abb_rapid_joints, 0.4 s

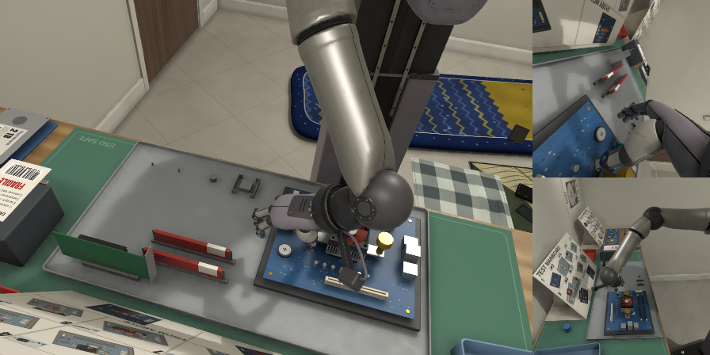R joints 98 30 40 71 99 89 -41, 479 -287 855, -24 3 -97, -32 -95 5, 67, tips 13 -1 105, 20 77 105, 5 80 105, -8 34 55. Torso joints 816. Base. Camera 832 -347 1361, -69 4 -73, 0 100 6
MoveAbsJ [97.9,30.3,40.0,71.3,99.0,89.0,-40.9], vmax, fine, tool0;
g_MoveTo 66.6;
Set_thumb [13.1,-0.9,105.0];
Set_index [19.8,76.9,105.5];
Set_middle [5.4,79.8,105.3];
Set_ring [-8.4,33.8,55.2];
Set_torso [816.1];
Set_base [0.0,0.0,0.0];

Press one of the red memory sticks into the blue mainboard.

MoveAbsJ [109.7,39.6,36.4,93.1,83.5,82.3,-29.6], vmax, fine, tool0;
g_MoveTo 32.5;
Set_thumb [13.1,18.5,104.6];
Set_index [19.7,58.6,105.4];
Set_middle [5.4,61.3,105.2];
Set_ring [-8.2,33.8,55.1];
Set_base [0.0,0.1,0.0];
